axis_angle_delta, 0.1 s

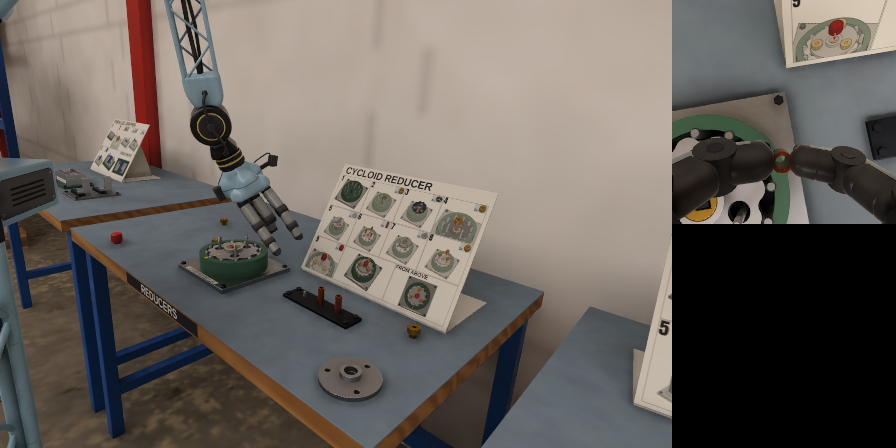R 381 -468 124, 23 -40 -89, -86 -50 1, 8, tips 0 -18 157, 30 101 173, 0 13 160, -30 102 174. Camera -581 -553 432, 95 -8 -29, -7 -100 5

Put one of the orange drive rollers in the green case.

position: 4.3 3.3 0.7; rotation: -0.03 -0.08 1.00 8.4; gripper: 0.0; thumb: 0.0 0.5 -0.2; index: 0.0 -0.5 0.3; middle: 0.0 -0.9 -0.4; ring: 0.0 0.6 -0.4
